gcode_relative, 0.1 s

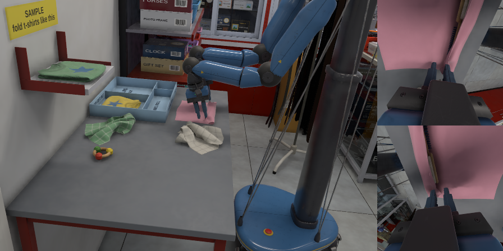R 456 -96 861, -28 0 -96, 96 0 -28, 20. L 467 98 853, -28 0 -96, -96 0 28, 20. Base. Camera 448 1448 1443, 5 -90 -43, -99 -9 7

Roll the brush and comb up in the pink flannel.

T1 G91 G1 X5.0 Y-0.1 Z-0.1 A0.0 B-0.6 C0.0 S21.5
T2 G91 G1 X4.3 Y-0.1 Z0.9 A-0.1 B-0.6 C0.0 S20.3
